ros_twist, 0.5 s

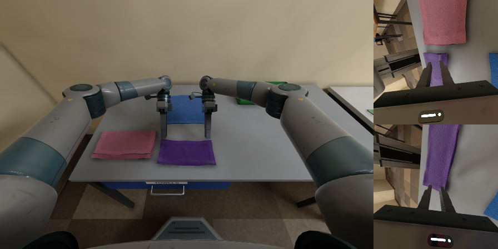R 549 -108 862, -71 0 -71, 71 0 -71, 26. L 550 115 863, -70 0 -71, 71 1 -70, 26. Base. Head 0 49. Camera 136 0 1423, 66 0 -76, 0 -100 0

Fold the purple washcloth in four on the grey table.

right_twist: {linear: {x: 0.032, y: -0.028, z: 0.030}, angular: {x: 0.00, y: -0.29, z: 0.00}}
right_gripper: {position: 0.029}
left_twist: {linear: {x: -0.004, y: 0.004, z: 0.002}, angular: {x: 0.20, y: -0.20, z: 0.57}}
left_gripper: {position: 0.029}
cmd_vel: {linear: {x: 0.000, y: 0.000}, angular: {z: 0.000}}
head: {pan: 0.00, tilt: 0.00}
